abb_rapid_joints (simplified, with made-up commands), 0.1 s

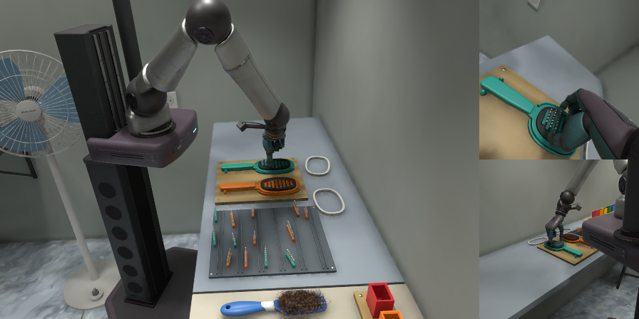R joints 23 52 39 114 14 29 -113, 386 165 38, 0 0 -100, -27 96 0, 26, tips 15 18 124, 15 75 125, 7 43 72, -10 40 64, -21 39 58. Torso joints 686. Base. Camera 604 -876 647, -26 83 -49, 96 27 -6
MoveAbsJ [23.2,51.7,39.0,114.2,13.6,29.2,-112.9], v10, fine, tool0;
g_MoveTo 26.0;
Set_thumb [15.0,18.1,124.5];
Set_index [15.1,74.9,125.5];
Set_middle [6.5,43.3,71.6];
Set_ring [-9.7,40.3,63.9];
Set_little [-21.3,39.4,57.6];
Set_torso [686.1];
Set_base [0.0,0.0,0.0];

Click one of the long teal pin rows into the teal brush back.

MoveAbsJ [22.9,53.1,38.5,113.9,13.2,28.4,-113.3], v60, fine, tool0;
g_MoveTo 10.3;
Set_thumb [16.9,33.6,122.3];
Set_index [16.9,60.5,123.1];
Set_middle [6.6,43.3,69.1];
Set_ring [-9.7,40.1,61.3];
Set_little [-20.3,40.4,55.6];
Set_base [0.0,0.1,0.0];
